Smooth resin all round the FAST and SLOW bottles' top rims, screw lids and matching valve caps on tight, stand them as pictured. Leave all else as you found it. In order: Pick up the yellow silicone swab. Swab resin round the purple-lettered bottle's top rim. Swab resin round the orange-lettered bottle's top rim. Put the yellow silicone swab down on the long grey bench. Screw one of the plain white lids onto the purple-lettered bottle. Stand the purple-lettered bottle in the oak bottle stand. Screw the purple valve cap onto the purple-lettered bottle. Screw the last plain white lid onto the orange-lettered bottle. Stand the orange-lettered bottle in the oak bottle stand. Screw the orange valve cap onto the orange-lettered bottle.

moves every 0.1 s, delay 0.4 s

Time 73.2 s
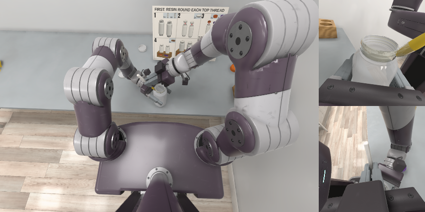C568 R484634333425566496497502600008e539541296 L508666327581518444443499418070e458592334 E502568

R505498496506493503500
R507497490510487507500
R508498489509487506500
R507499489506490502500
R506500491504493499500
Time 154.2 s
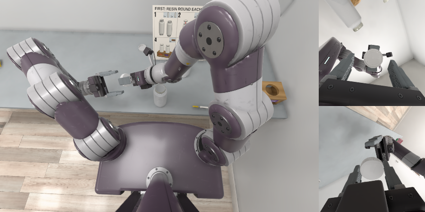C568 R461631335417552520448442437055e526540297 L454637334597475501481430569082e407584322 E502568

R535459548513516496500 L531508502553511504504
R534460547513516496500 L538508503553513502500
R534461545512516496500 L544508504552515500500
R529467537510513496500 L547507504551518497500
R521475527508510497500 L547507504550521495500
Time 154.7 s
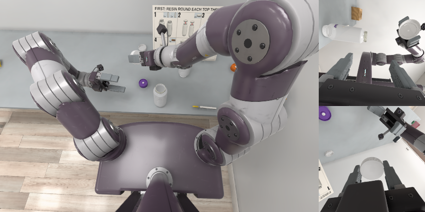C568 R473617353425550543434454440055e536534289 L455643334598495481495400497089e412581325 E502568

R512485515 L545507505548524493500
R505494504502502500500 L542507505545525492500
L533506504538522492500
L524504502529518493500
L513502500517511496500
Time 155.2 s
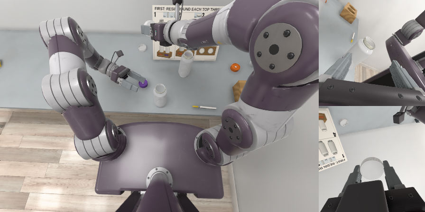C568 R488599374443544569418470451055e540531283 L480648336587524458473450417093e434573330 E502568

R499499499
hold
hold
hold
hold
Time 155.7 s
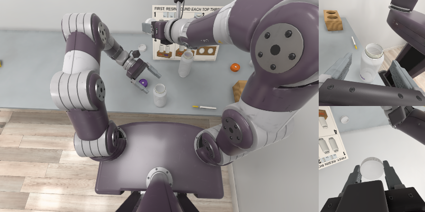C568 R488598375443543570418470452055e540531283 L492651338576539448443499418093e449570330 E502568

L503505497498500497500
L505512495496500493500
L510520491493500489500
L515525487491500487500
L522523482493500490500
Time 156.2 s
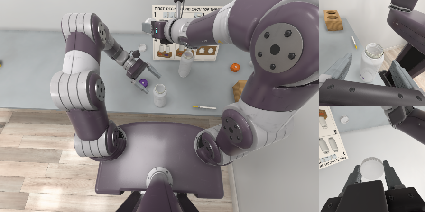C568 R488598375443543570418470452055e540531283 L493651338576539448444500417093e449570330 E502568

L526518480496500494500
L525512481
L521508483
L513503490
L506501495
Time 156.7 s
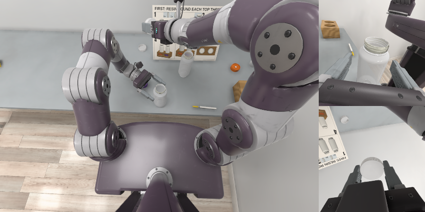C568 R488598375443543570418470452055e541531282 L499661333581519444443500418093e452587337 E502568

L502500498
hold
hold
L500499499500500500460
L500499499500500500460
